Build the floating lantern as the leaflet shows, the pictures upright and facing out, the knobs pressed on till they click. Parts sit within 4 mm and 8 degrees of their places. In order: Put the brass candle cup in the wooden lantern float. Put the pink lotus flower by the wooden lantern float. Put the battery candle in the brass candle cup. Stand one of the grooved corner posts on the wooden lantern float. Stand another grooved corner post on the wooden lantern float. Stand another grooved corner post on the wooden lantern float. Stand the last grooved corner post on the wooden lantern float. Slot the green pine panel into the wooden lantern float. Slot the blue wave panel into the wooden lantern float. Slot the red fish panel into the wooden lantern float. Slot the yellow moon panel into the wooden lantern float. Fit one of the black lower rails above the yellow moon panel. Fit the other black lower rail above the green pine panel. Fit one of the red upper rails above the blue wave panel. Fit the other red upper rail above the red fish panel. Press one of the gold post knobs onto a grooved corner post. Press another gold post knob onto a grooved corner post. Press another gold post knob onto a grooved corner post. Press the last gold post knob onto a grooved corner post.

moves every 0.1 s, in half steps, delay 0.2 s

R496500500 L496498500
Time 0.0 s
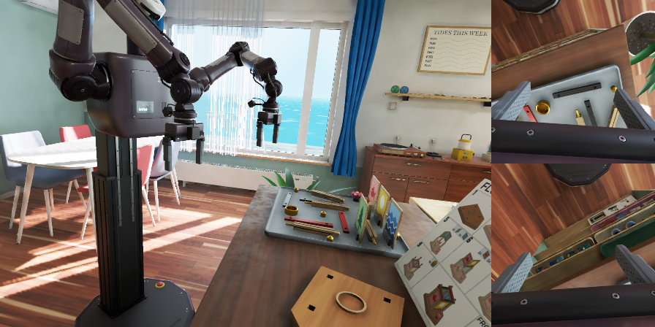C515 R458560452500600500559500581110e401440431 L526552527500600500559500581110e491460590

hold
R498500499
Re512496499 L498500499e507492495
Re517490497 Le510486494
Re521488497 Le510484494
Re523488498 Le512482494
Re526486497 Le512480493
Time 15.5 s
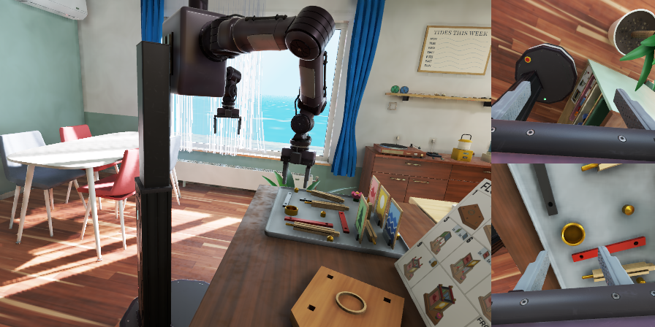C515 R549585484499600500591501459064e536470427 L480557609500600500599500512110e427466654

hold
R498498499
hold
hold
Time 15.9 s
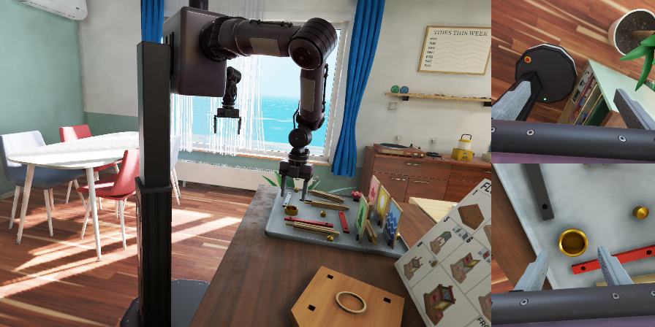C515 R549591484500600500591500458064e537472428 L480557609500600500599500512110e427466654

hold
hold
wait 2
R496526498
R496554498
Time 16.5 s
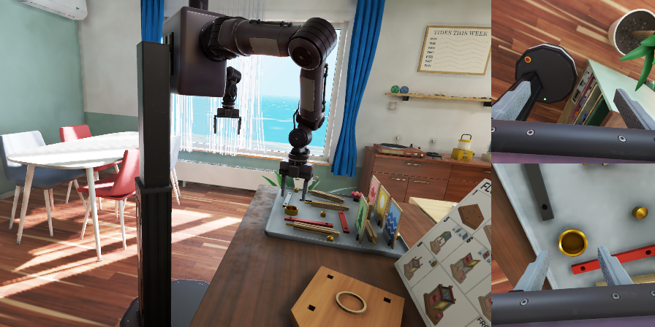C515 R549591484500600500591500458064e537472428 L480557609500600500599500512110e427466654

R496558500
R497544501
R498522499
R498504499
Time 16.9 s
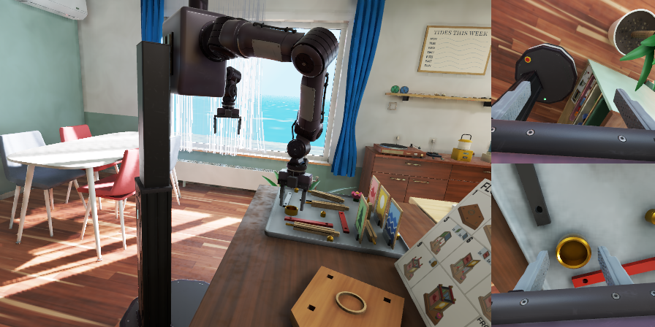C515 R549603484500600500591500458064e540477434 L480557609500600500599500513110e427466654

hold
R496498498500500500468
hold
hold
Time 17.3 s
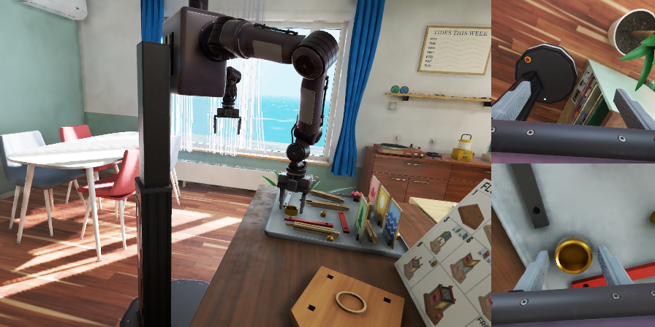C515 R548603484500600500591500458064e540477434 L480557609500600500599500512110e427466654

hold
hold
hold
hold
hold
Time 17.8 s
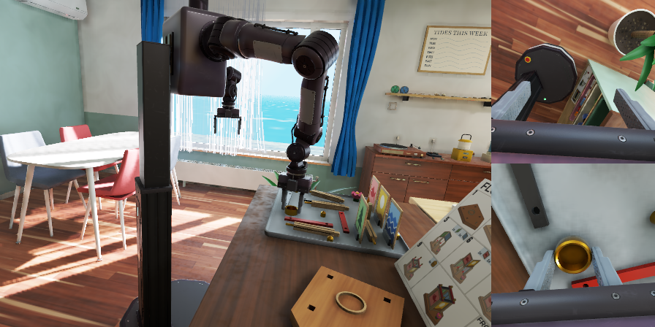C515 R549603484500600500591500458047e540477434 L480557609500600500599500512110e427466654

R498484499
R499466493
R504456460500502500500
R505452420500504500500
R505464392500504500500
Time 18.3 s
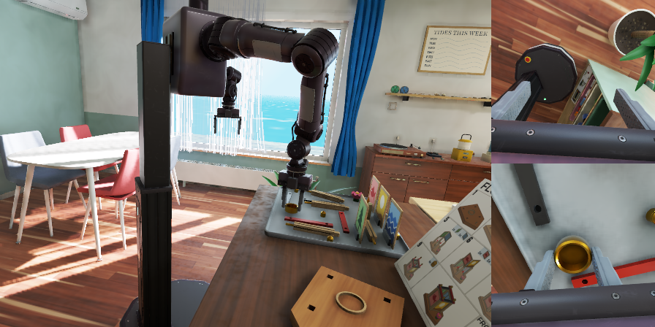C515 R549600483500600500591500458047e539476432 L480557609500600500599500512110e427466654

R508482377500506500500
R511492375500508500500
R511496375500506500500
R510496376498506499500
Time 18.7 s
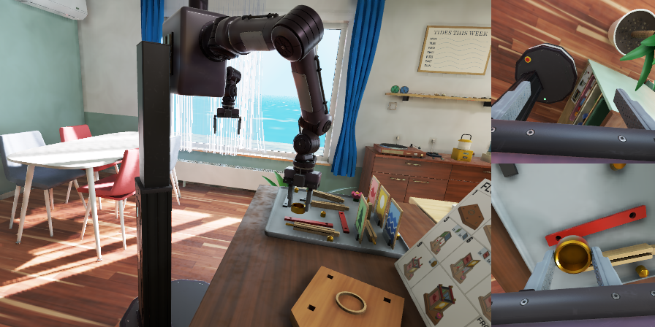C515 R551592461500600500589500455047e523468417 L480557609500600500599500512110e427466654

R510496376498508499500
R510498374500508500500
R509498376500508500500
R510498374498508499500
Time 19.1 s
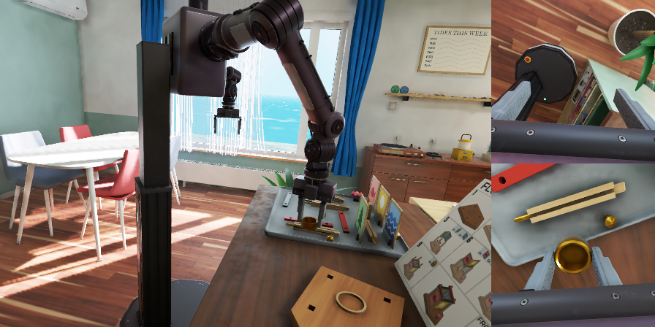C515 R553592433500600500587500450047e512464410 L480557609500600500599500513110e427466654

R510498376499506497500
R509498376498506499500
R509500376498508499500
R510500376500506500500
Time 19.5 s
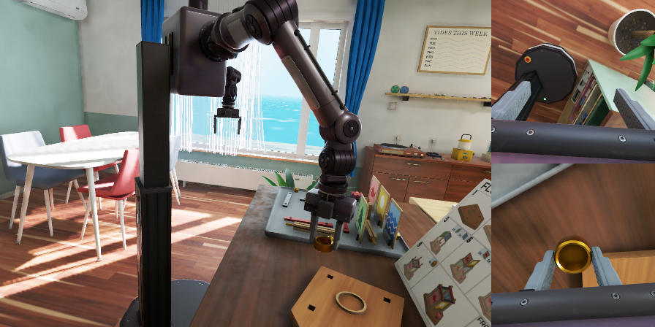C515 R556592401500600500583500445047e511463410 L480557609500600500599500512110e427466654

R511502381498506499500
R508508404
R504514431498502499500
R499512466
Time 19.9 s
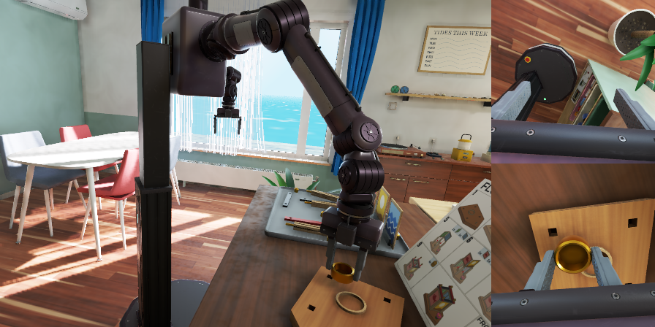C515 R559593378500600500581501441047e518467413 L480557609500600500599500512110e427466654

R495506491
hold
hold
hold
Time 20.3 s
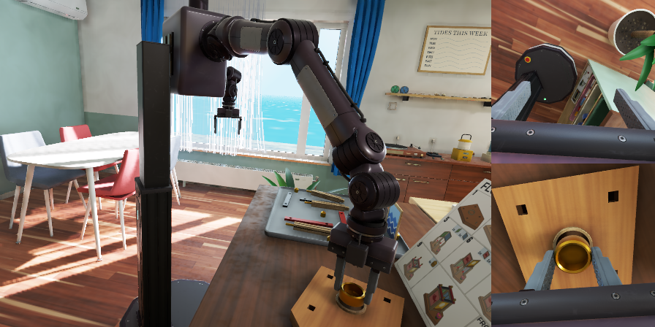C515 R559596368500600500580500440047e523474417 L480557609500600500599500512110e426466654

hold
hold
hold
hold
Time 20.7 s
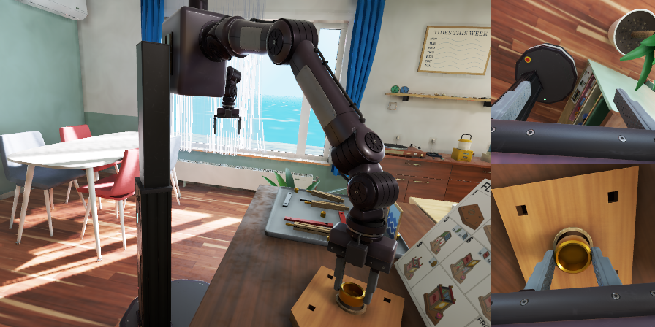C515 R559596368500600500580500440047e523474417 L480557609500600500599500513110e427466654

hold
R496498503
R498502504
R499504502
R497506501
R497506501
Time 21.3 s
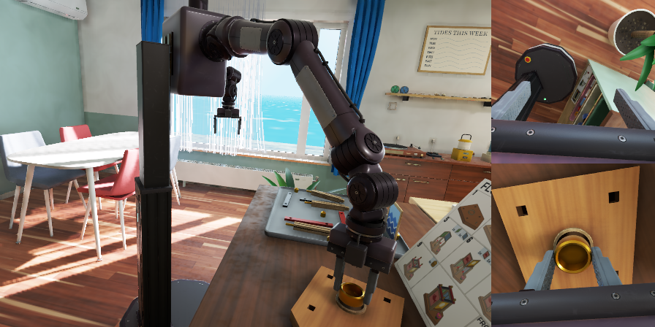C515 R559597368500600500580500440047e523475418 L480557609500600500599500513110e427466654

R497506501
R497506501
R497506501
R497504501
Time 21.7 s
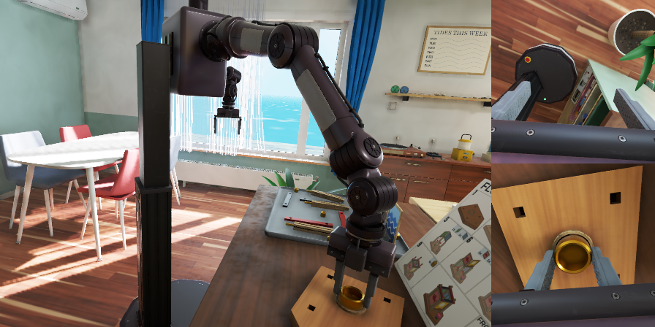C515 R559598368500600500580500440047e524476418 L480557609500600500599500512110e427466654

hold
hold
R497500501
R497500501500500500515
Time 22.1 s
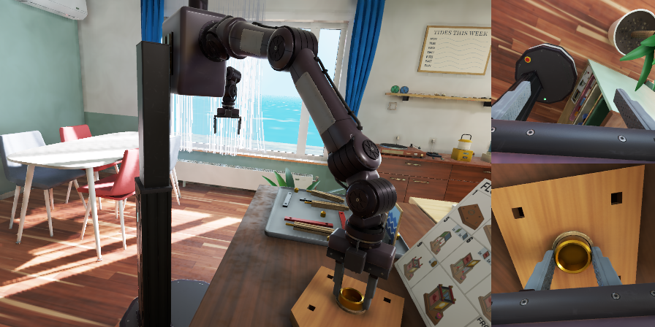C515 R559599368500600500580500440047e524478419 L480557609500600500599500513110e427466654

hold
hold
hold
hold
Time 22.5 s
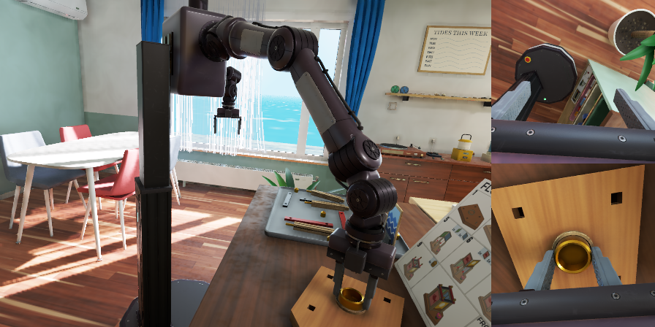C515 R559599368500600500580500440047e524478419 L480557609500600500599500512110e427466654

hold
hold
hold
hold
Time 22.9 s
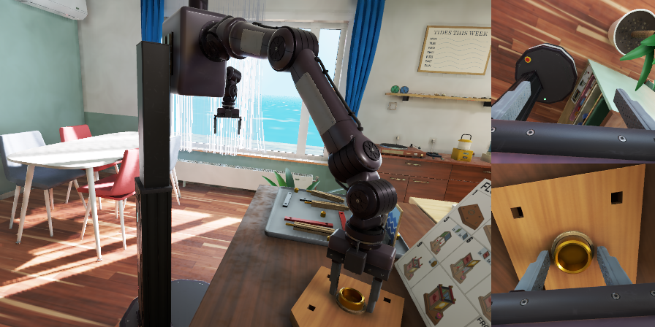C515 R559600368500600500580500440062e524478419 L480557609500600500599500512110e427466654

R497482501
R500464504500504500500
R515448525500522500500
R530438552500542500500
R542444574502556501500
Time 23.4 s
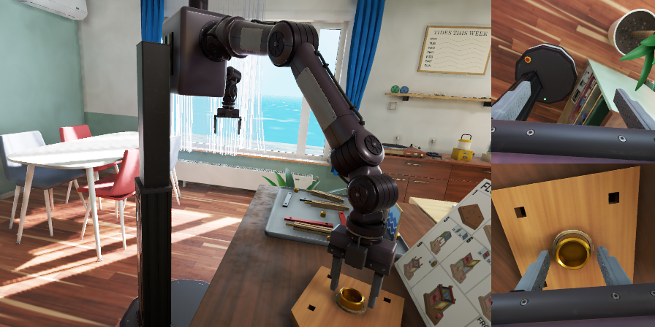C515 R560596369500600500579500439062e523474417 L480557609500600500599500513110e427466654

R549456583502564501500
R551464582500566500500
R549468579499566502500
R546470575499566502500
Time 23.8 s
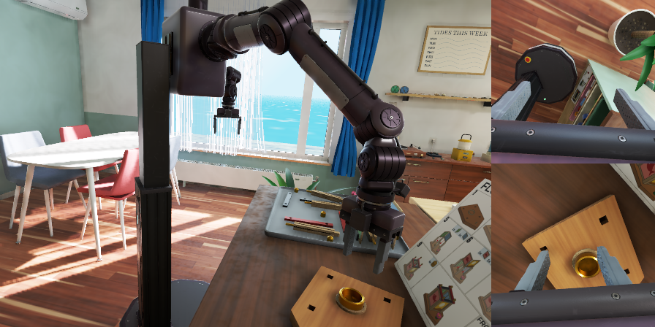C515 R569585383500600500550500413062e517466413 L480557609500600500599500513110e427466654

R547470573500564500500
R546468575501564498500
R545468577500566500500
R547472578500566500500
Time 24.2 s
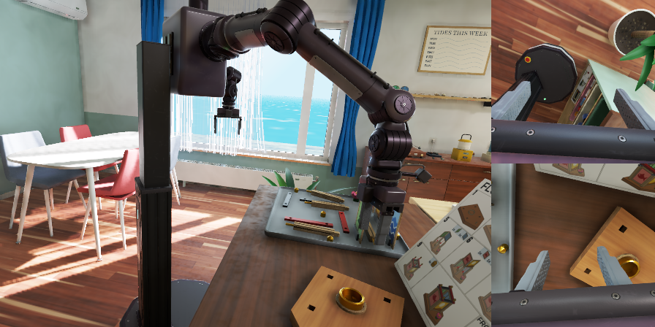C515 R580578400500600500501500400062e519466414 L480557609500600500599500512110e427466654

R551478582500566500500
R554486586500564500500e546520538
R554492586500560500500
R541498573500544500500
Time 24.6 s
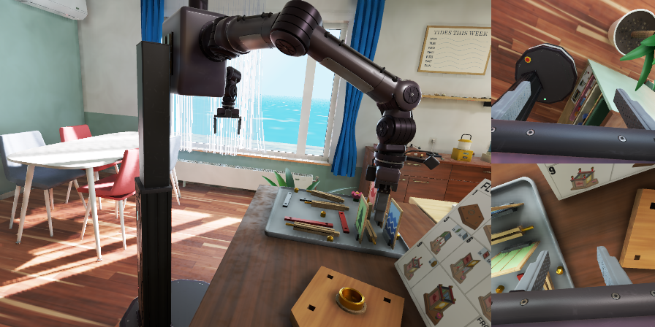C515 R592572417500600500453500412062e526467418 L480557609500600500599500512110e427466654

R532496553500524500500
R513496528500510500500
R500496509
hold
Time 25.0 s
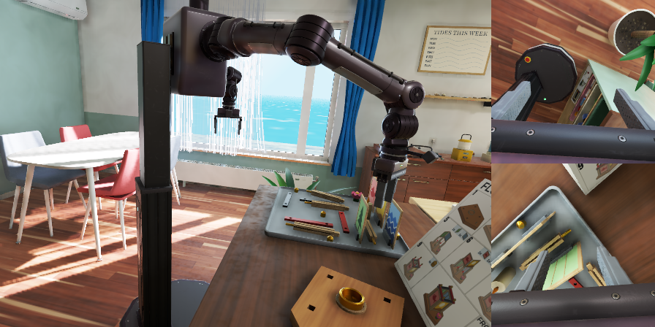C515 R603571434500600500426500433062e535471427 L480557609500600500599500512110e427466654

hold
B500500501
B500500508
B500500520
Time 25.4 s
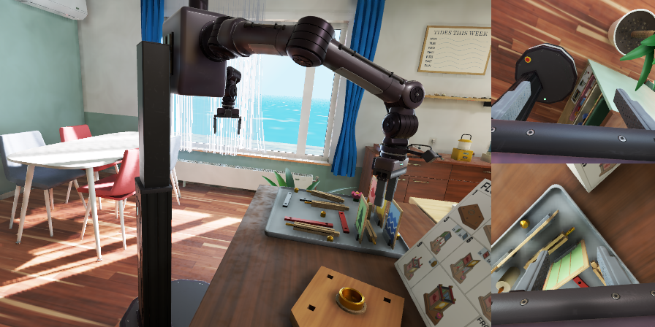C515 R602571434500600500425500433062e535471427 L480557609500600500599500513110e426466654

B500500535
B500500547
B500500558
B501500565
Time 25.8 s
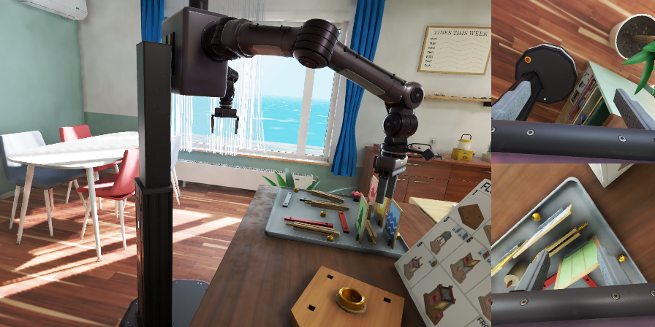C515 R608571443500600500430500429062e540471432 L475557611500600500598500518110e419466653

B501500570
B500500571
B500500570
B500500565
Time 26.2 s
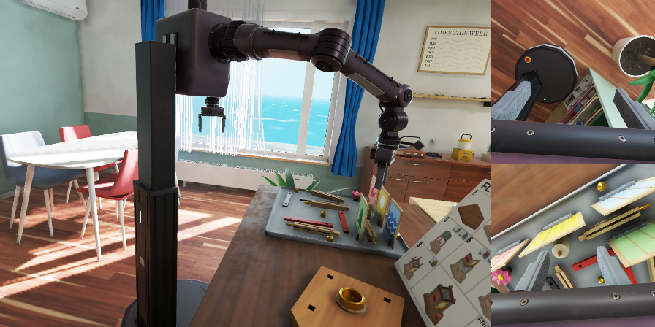C515 R620571478500600500445500417062e556471453 L457557616500600500593500537110e394466647

B500499557
B500499547
B501500535
B501500521
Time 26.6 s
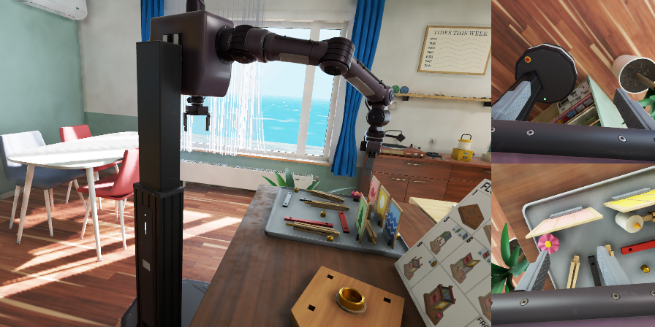C515 R625571517500600500464500407062e569471482 L436557617500600500583500556110e366466632

hold
hold
hold
hold
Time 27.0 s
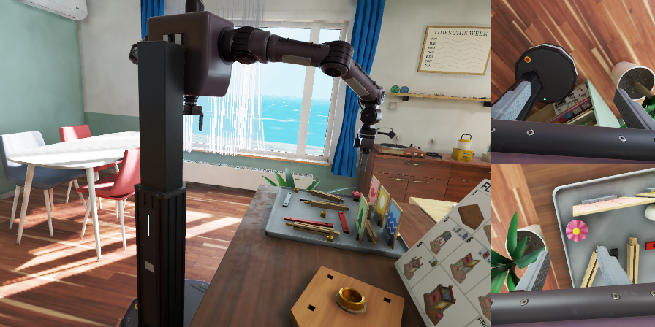C515 R625571528500600500469500405062e571471487 L431557617500600500579500561110e362466629

hold
hold
R496538498
R496578494
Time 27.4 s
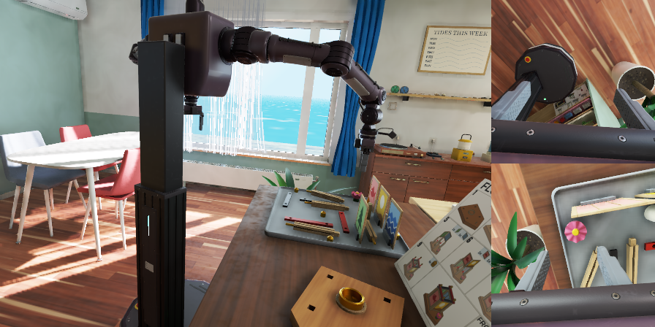C515 R625571527500600500469500405062e571471487 L431557617500600500580500561110e362466629

R496586494500502500500
R498572495
R497540496
R495510497
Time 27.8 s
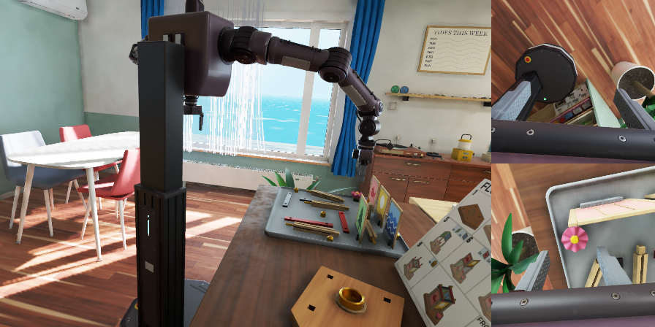C515 R625587526499600500468500405062e571479494 L431557617500600500579500561110e362466629

hold
hold
hold
hold
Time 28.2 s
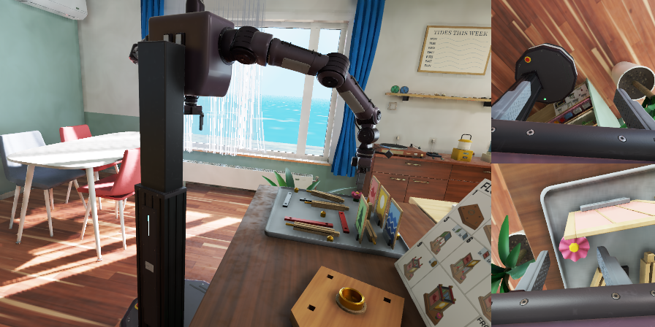C515 R625590526500600500468500405062e571480494 L431557617500600500579500561110e362466629

R499498502
hold
hold
hold
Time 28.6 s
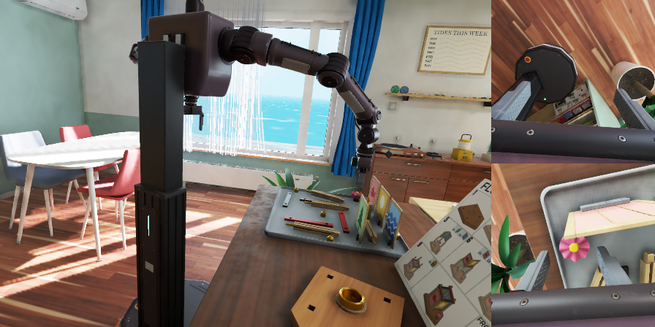C515 R625590526500600500468500405062e571480494 L431557617500600500579500561110e362466629

R495526497
R495554497
R494558499
R496542500
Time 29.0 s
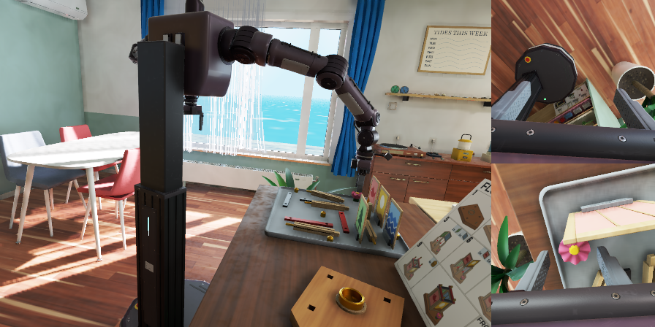C515 R625595526500600500468500405062e571481495 L431557617500600500579500561110e362466629

R496522498
hold
hold
R498496499501500498474
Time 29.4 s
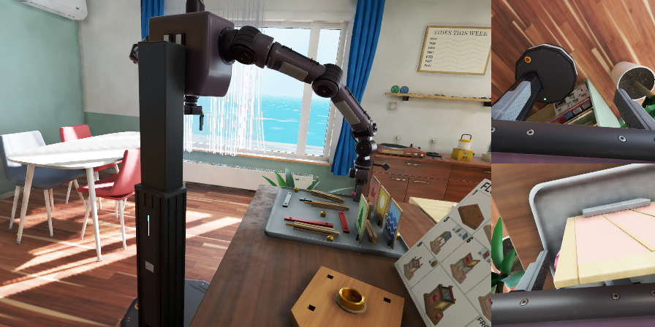C515 R625603526499600500468500405062e569488501 L431557617500600500579500561110e362466629

R497496501
hold
hold
hold
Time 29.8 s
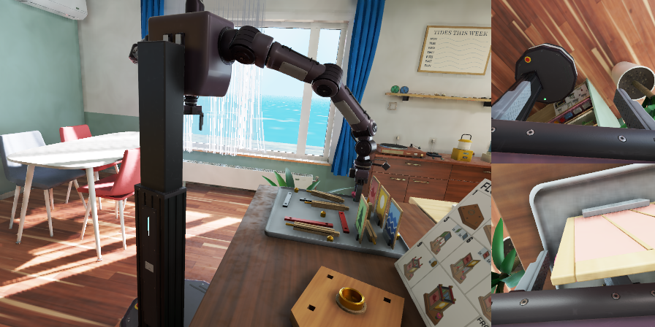C515 R625603526500600500468500405062e569487501 L431557617500600500579500561110e362466629

hold
hold
hold
hold
hold
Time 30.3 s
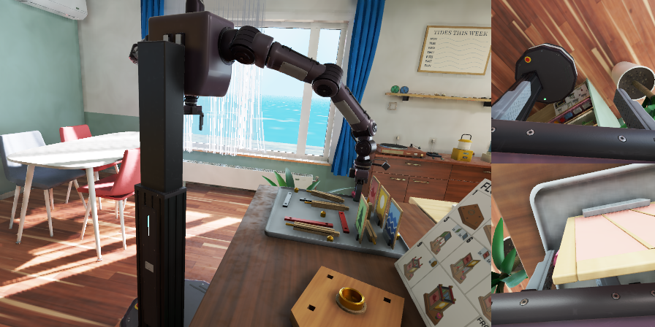C515 R625603526500600500468500405045e569487501 L431557617500600500579500561110e362466629

R496482498
R496462498
R498430499
R496404500
R496390498
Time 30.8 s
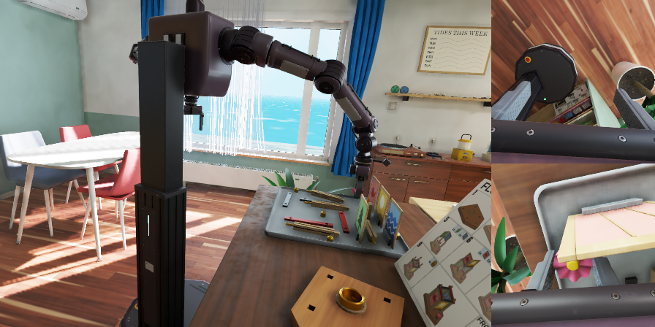C515 R625597526500600500468500405045e570485498 L431557617500600500579500561110e362466629

R496392498
R496410500499500502500
R496436500
R497466501
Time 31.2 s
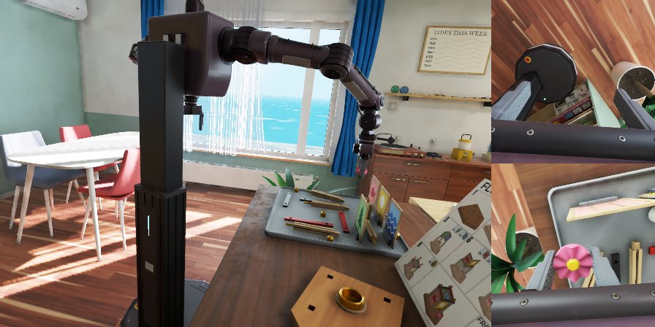C515 R625574526501600500468501405045e570473487 L431557617500600500579500561110e362466629

hold
R498496499
hold
hold
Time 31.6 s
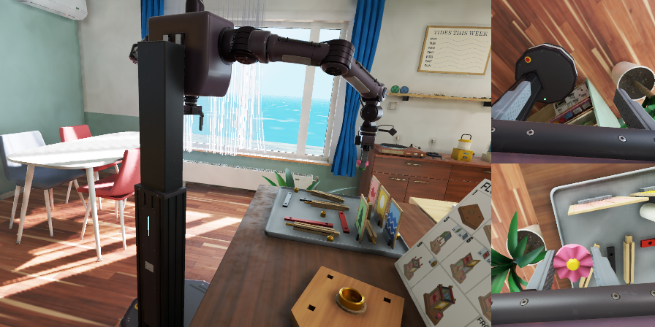C515 R625568526500600500468500405045e570471484 L431557617500600500579500561110e362466629

hold
hold
R496498498
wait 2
B499500499
B492497489
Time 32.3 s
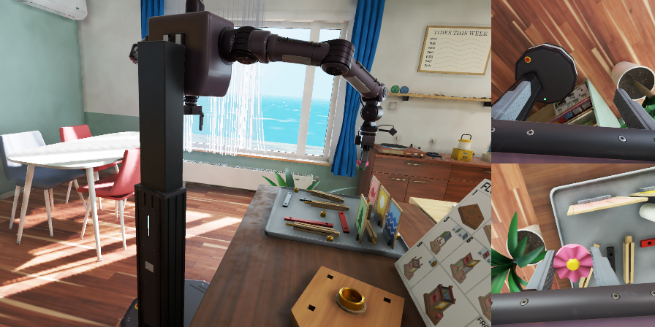C515 R625568526500600500468500405045e570471484 L431557617500600500579500561110e362466629

B481492472
B470487457
B466486452
B469487457
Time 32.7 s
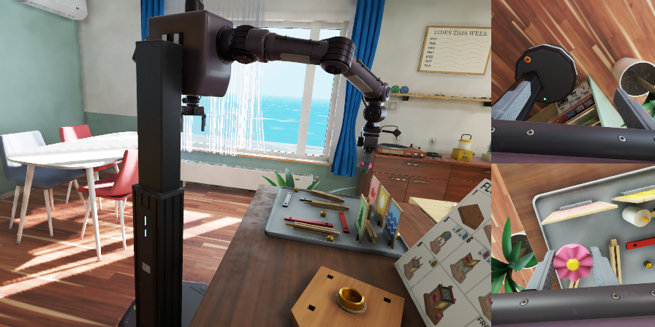C515 R623568512500600499463499407045e568471475 L435557614500600499583500556110e366466628

B480492472
B491496487
B491494484
B482488469
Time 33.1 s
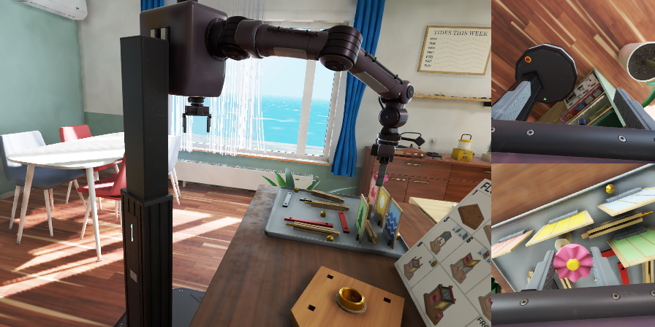C515 R618568474500600501453501412045e558471445 L443556597500600501589499546110e377466623

B473484455
B469482452
B474484460
B485490478
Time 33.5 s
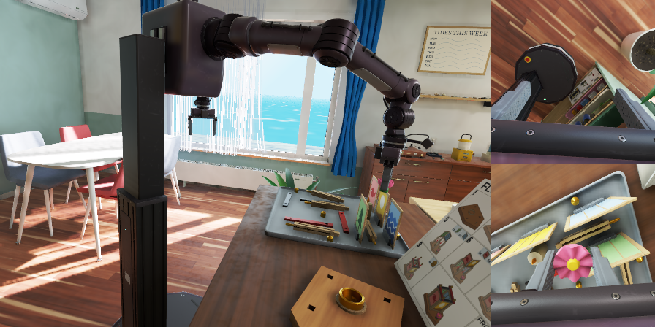C515 R613568452500600499444499417045e551471428 L451558591500600499593501537110e386466620

hold
hold
hold
hold
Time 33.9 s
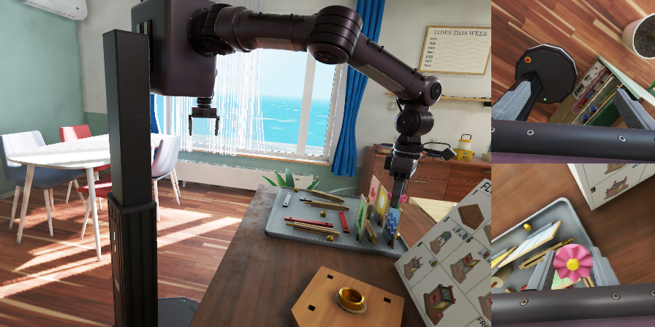C515 R608568432500600500439500420045e543471410 L454557580500600500595500532110e392466614

R496502480
hold
hold
hold
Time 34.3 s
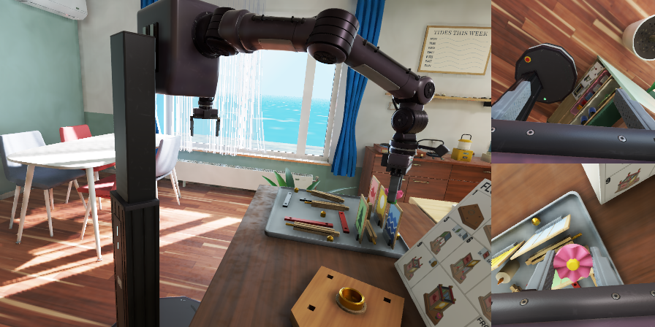C515 R608568433500600500440500420045e543471411 L455557582500600500595500532110e393466615

hold
R494498504 L498502508
R474504470
R453510435
